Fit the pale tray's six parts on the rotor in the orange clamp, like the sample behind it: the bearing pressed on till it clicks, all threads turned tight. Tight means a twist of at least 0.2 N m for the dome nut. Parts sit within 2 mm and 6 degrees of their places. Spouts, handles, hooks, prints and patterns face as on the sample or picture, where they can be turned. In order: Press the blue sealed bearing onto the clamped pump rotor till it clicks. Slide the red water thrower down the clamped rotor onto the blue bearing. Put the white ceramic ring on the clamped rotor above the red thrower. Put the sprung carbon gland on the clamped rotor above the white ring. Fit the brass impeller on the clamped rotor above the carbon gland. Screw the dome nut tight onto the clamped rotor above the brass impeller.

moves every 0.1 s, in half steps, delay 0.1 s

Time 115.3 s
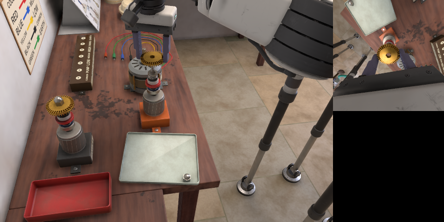C545 R490602399500600500402500519059e543544324

R500512502e496510499
Re500504498
R502498500500500500500
hold
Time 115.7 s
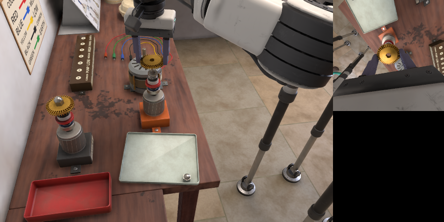C545 R490604399500600500401500514059e542547324

R500498500
R500504500500496500500
R500512500500490500500
R502518501500490500500
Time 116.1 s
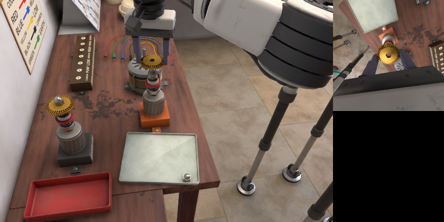C545 R490605399500600500401500512059e542547324

R500518502
R500518500
R500518500
R500518500
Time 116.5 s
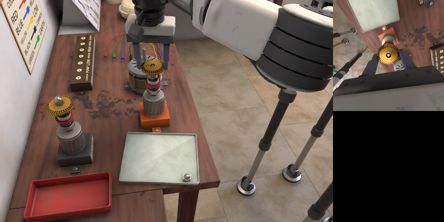C545 R490609400500600500400500509059e541548324

R500516500
R500510500
R500504500
R500504500500500500500
hold
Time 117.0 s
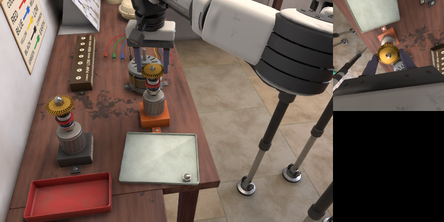C545 R490611400500600500400500509059e541549324

hold
R500506500500500500510
R500506500500500500509
hold
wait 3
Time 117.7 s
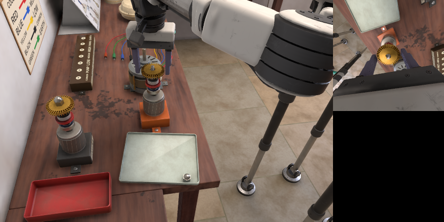C545 R490612400500600500400500509068e541550324

R500490500
R500476500
R501460496
R506446490
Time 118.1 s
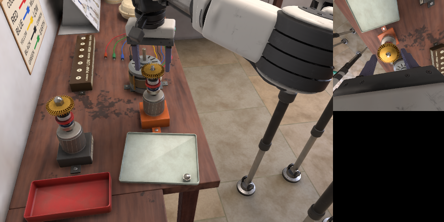C545 R490609399500600500400500509068e541549324

R513448470
R524466440
R533492416e574512449
R537514402e584528442
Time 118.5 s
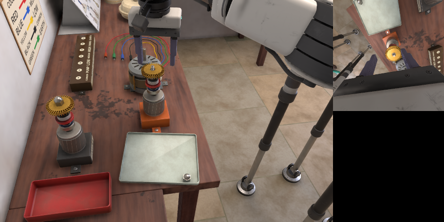C545 R494600391500600500400500509068e549544320

R539532400
R539544402
R538554406
R535564411
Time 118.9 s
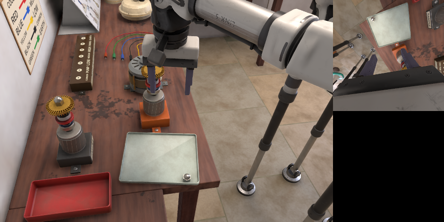C545 R502607369500600500400500509068e567551309

R533572418
R531580424
R525588434e560554483
R521594445
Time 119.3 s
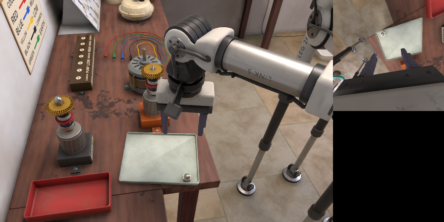C545 R509623352500600500400500509068e584560303

R515590461
R509580477
R503560489500500502500
R501538496
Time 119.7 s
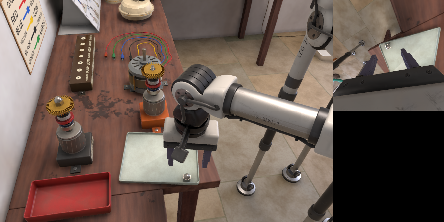C545 R512642345500600500400500509068e591570302

R501520498
R500508500
hold
hold
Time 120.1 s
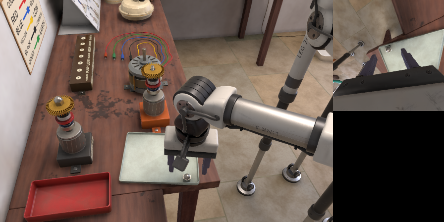C545 R512646344500600500400500509068e592573302

hold
R500502500500500500492
R500506500
R500514502
R500518502
R500522502500500500492
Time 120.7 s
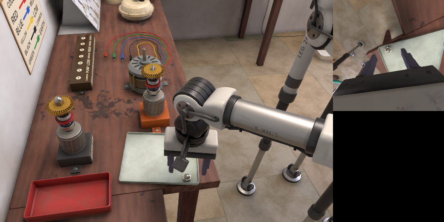C545 R512647345500600500400500509064e592574302

R500522502500500500492
R500522502500500500492
R500518500500500500492
R498514500500502500492
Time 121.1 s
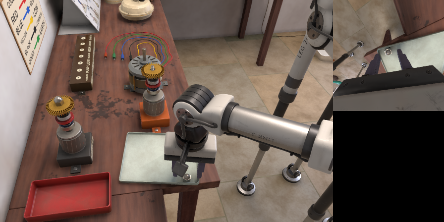C545 R512652345500600500400500509048e591576302

R498512500500502500492
R500510500500500500492
R502506500500500500492
R500502500500500500493
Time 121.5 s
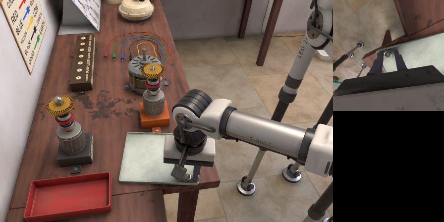C545 R512654345500600500400500510032e591577302

R500500500
hold
hold
R500500500500500500475
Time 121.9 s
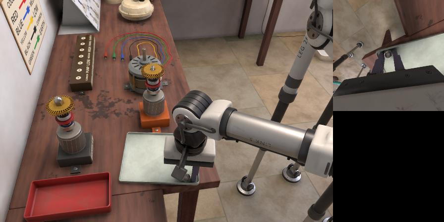C545 R512655345500600500400500510025e591578302

hold
hold
hold
R500492500
R500480500
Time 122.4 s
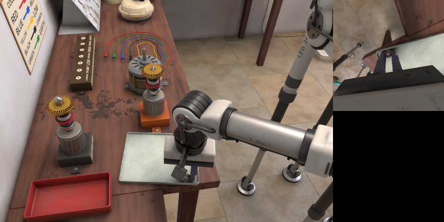C545 R512655345500600500400500510017e591578302

R500458500
R500430502
R496410509500498500500
R493402520500496500500e490454502
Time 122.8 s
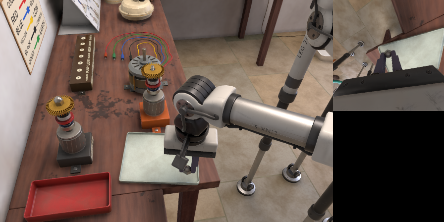C545 R512643345500600500400500509017e591573302

R487402532500494498500e474456504
R484404543500490498500e463456507
R478410553500488500500
R476418562500488500500
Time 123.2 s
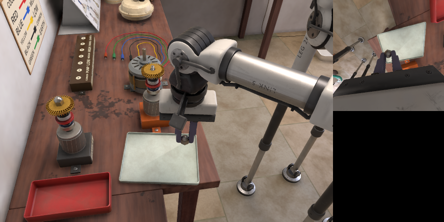C545 R509623353500600500400500504017e587563303

R472426569500488500500
R469432576500488500500
R468440580500486500500
R466446585500486500500
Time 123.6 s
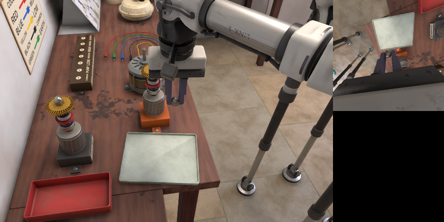C545 R503607368500600500400500495017e574552307

R462454588500488500500
R463464592500488500500e416470550
R465478589500488500500
R467492582500488500500
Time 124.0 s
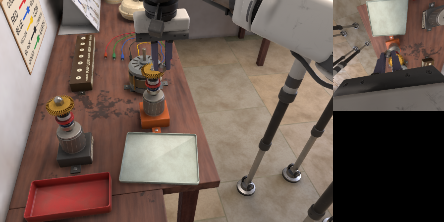C545 R495598387500600499401500485017e556544316

R473504565502490500500
R482516544502492501500
R491520523500494502500
R497520511
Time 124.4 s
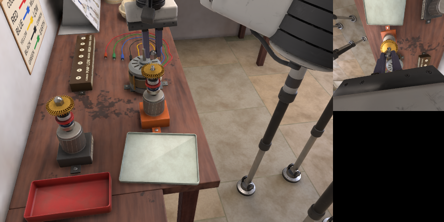C545 R490600399500600500402500478017e544541325

R499514504
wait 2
R500500500
hold
R500506498
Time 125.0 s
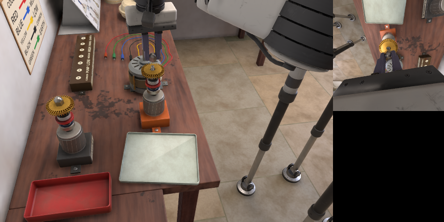C545 R490602400500600500403500477017e543542326

R500514498
R500518500
R500520500
R500520500
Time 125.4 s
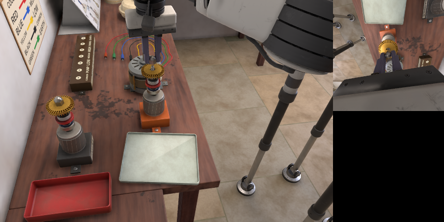C545 R490604400500600500403500477017e542543325

R500518500
R500514500
hold
R500506500
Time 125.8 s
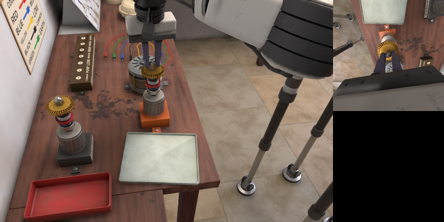C545 R490607400499600500403499478017e542544325

hold
hold
R502506500500546498500e493524496
R502506500500592498500
R502504500502612500500
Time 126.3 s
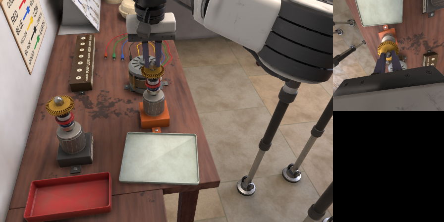C545 R490608400500600500400500499017e542546325

R501504498502614500500
R501504498502614500500
R501502498500614500500
R499502496500614500500e493536496
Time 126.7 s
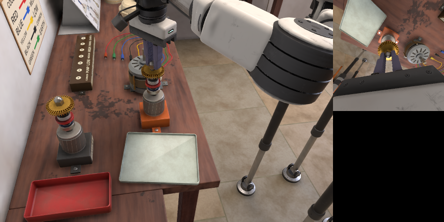C545 R491608400500600500431500572017e540552323

R499502496502616500500
R497500497502616500500
R497500497500614500500
R497500497500614500500
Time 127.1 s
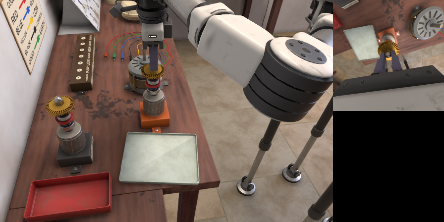C545 R491608399500600500506500600017e539559322

R495500497502616500500
R495500497502616500500e502496500
R496500499502614500500
R494500500502614500500
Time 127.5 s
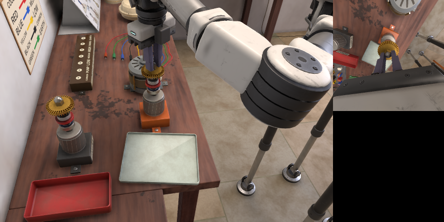C545 R491608399500600500578500563017e539562322

R494500500502614500500e496514501
R494500501502614500500e500490502
R494500501502616500500
R495500503502616500500
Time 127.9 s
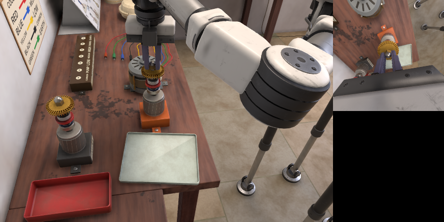C545 R490608398500600499599500486017e539562322

R495500503502614500500e495508503
R497500503502614500500e502482501
R497500505502614500500
R497500505502614500500
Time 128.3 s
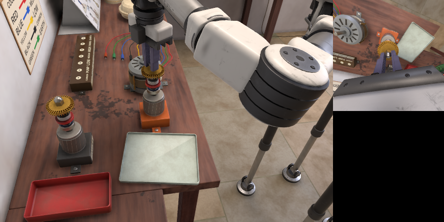C545 R489608399500600500556500417017e538562323

R499500504502614500500e495510503
R499500504500614500500e500486502
R501500504500614500500
R501500504502614500500
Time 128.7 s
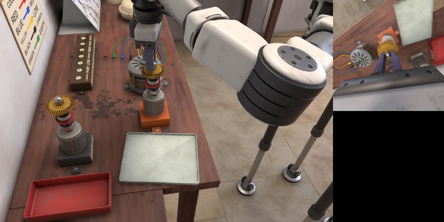C545 R489608400500600500477500403017e538562323

R501500504500606498500
R500500502500568500500
hold
hold
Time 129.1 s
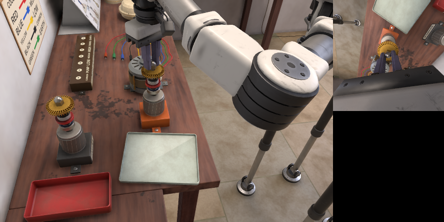C545 R490608400500600500425500434017e537565324

hold
R500500500500500500511
hold
hold
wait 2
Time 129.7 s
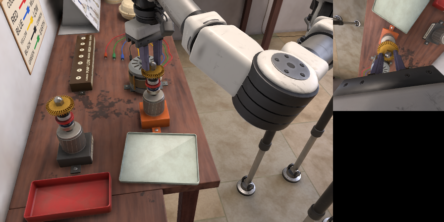C545 R490608400500600500425500434028e537565324

hold
R500500500500476500500
R500500500500434500500
R501500498500402500500
R501500498500390500500
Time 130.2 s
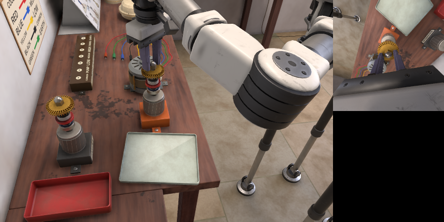C545 R490608400500600500441500419028e537563323

R501498498500390500500
R502498500500390500500
R502500500500390500500
R501500498500390500500
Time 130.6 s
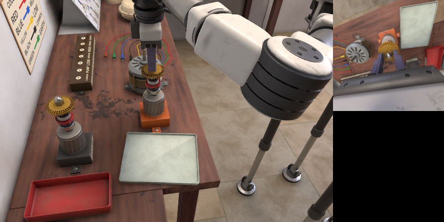C545 R490608400500600500517500401028e539558323

R501500498500390500500
R502500500500390500500
R500500500500390500500
R500500500500388500500
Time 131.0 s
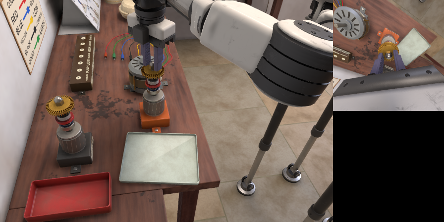C545 R490608399500600500582500443028e541552323

R500500500500388498500
R500500500500390498500
R500500500498390500500e500492502
R500500500498390500500
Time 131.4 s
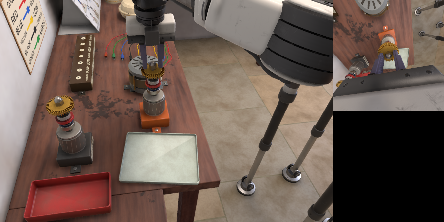C545 R490608399500600500598500521028e542545325

R500500500500390500500e502498500
R500498500498390500500e500506498
R500500500498390500500
R500500500498390500500e500504498
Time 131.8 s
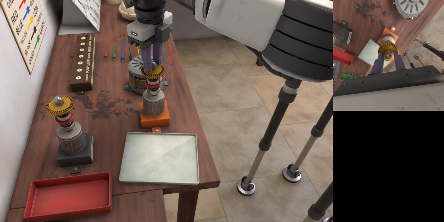C545 R490608399500600500553500585028e542545325

R500500500500390500500e500504498
R500500500500390500500e502494501
R500500500498388500500e500500500
R500500500498388500500e500500500
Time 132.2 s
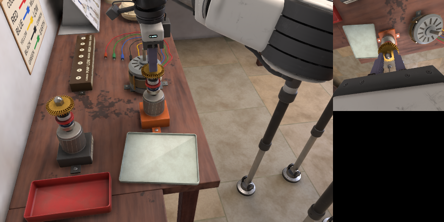C545 R490608399500600500476500597028e542544325

R500500500500390500500e498510499
R500500500498390500500e499508496
R500500500498414500500
R500500500500456500500
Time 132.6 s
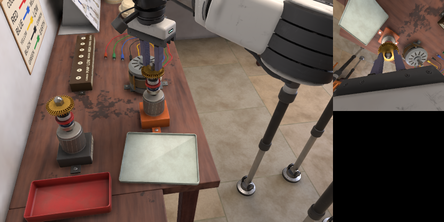C545 R490608399500600500413500549028e542546324

hold
hold
hold
R500500500500500500472
hold
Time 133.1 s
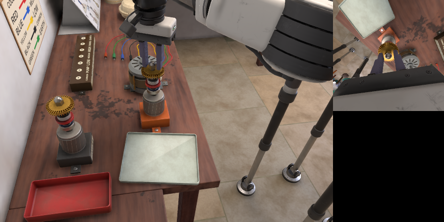C545 R490608399500600500405500531028e543545325

hold
hold
hold
hold
R500500500500526500500
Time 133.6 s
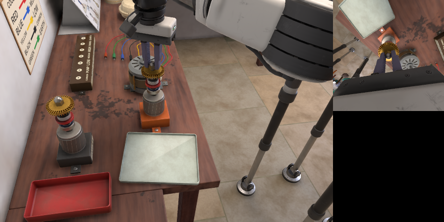C545 R490608399500600500405500531017e543545325

R500500500500568500500
R500500500500598500500
R500500500500608500500
R500500500502610500500
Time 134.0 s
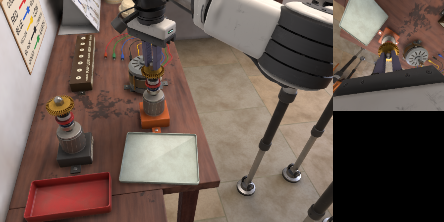C545 R490608399500600500426500567017e542548324

R498500500502610500500
R498500500502610500500
R498500500502610500500
R498500500502610500500
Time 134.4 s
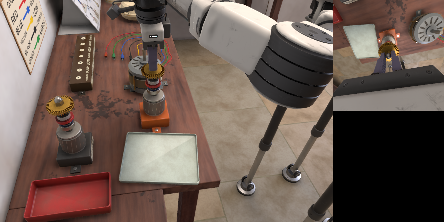C545 R490608399500600500497500600017e540554323

R498500500502612500500
R498500500502612501500e494530500
R498500500502610500500
R498500500502610500500
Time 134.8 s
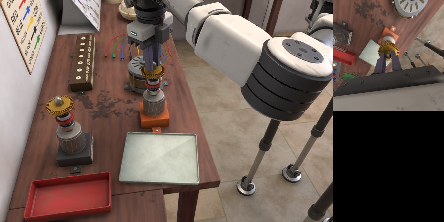C545 R490608399500600499570500571017e539560323

R498500500502610500500e502494500
R498500500502610500500
R498500500502610500500
R498500500502610500500
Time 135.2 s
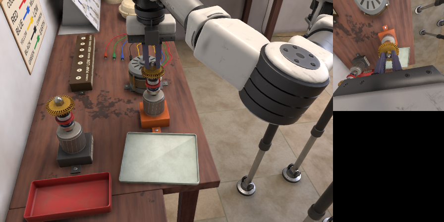C545 R490608399500600499600500499017e538561323

R498500500502610500500e504486499
R498500500502610500500
R500500500502610500500
R500498500502610500500
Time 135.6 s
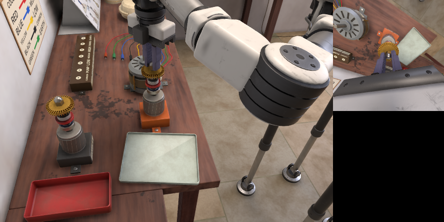C545 R490608399500600500569500427017e538562323

R500500500500612500500e502492500
R500500500500612500500e502482501
R500500500502610500500
R500500500502610500500
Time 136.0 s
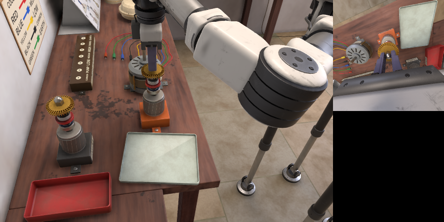C545 R490608399500600500495500400017e538562323

R500500500500610500500
R500498500500586500500
R498498500500544500500
hold
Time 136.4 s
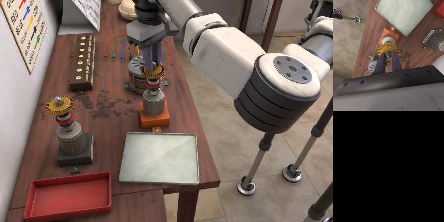C545 R490608399500600500429500430017e537566323

hold
R500498500500500500511
hold
hold
R500498500500498500500
